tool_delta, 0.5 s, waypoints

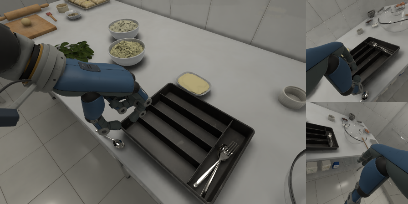R -139 283 -119, 0 100 0, 100 0 5, 154, tips 26 -17 196, 37 167 199, 7 168 200, -22 168 194. L -90 384 255, 10 99 -6, -86 6 -51, 10, tips 29 -50 176, 31 -101 179, 11 -70 120, -18 -65 106. Camera 521, -3 76 65, 100 3 0

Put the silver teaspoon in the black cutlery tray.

R500500500500500500500 L432558517496489457501t500500500i500500500m500500500r500500499
